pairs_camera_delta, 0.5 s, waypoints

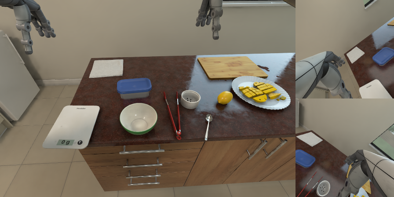R 190 -227 487, 0 73 68, -6 -68 73, 104, tips 9 -10 133, 25 112 135, 7 113 135, -11 113 131. L -322 -175 455, 0 73 68, 6 68 -73, 104, tips 9 10 133, 25 -112 135, 6 -113 135, -11 -113 131. Camera 528, 0 -73 -68

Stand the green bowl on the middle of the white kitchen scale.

R: position x=+0 y=-33 z=-30 rotation rx=+0.1 ry=+0.0 rz=+0.0 | L: position x=+0 y=-33 z=-30
